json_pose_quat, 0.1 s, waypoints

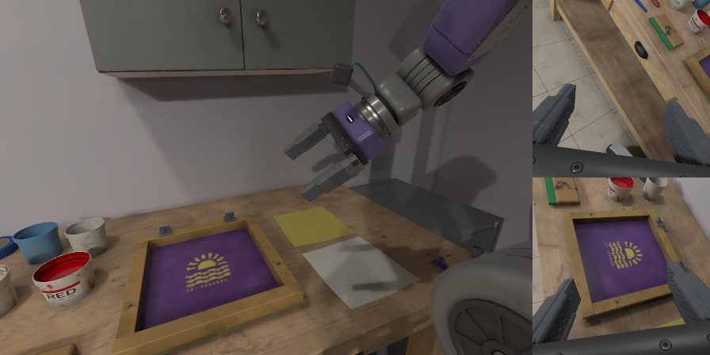R 63 -478 1137, 68 -40 -61, -17 -90 40, 94. L 375 31 1107, 43 -64 -63, -65 -71 28, 94. Camera 250 -127 1264, -31 -89 -33, -94 35 -4
{"right": {"position": [0.063, -0.478, 1.137], "rotation": [0.221, 0.898, -0.001, 0.381], "gripper": 0.094}, "left": {"position": [0.375, 0.031, 1.107], "rotation": [0.268, 0.861, -0.273, 0.334], "gripper": 0.094}}

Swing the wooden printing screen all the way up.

{"left": {"position": [0.375, 0.031, 1.118], "rotation": [0.268, 0.862, -0.273, 0.333]}}
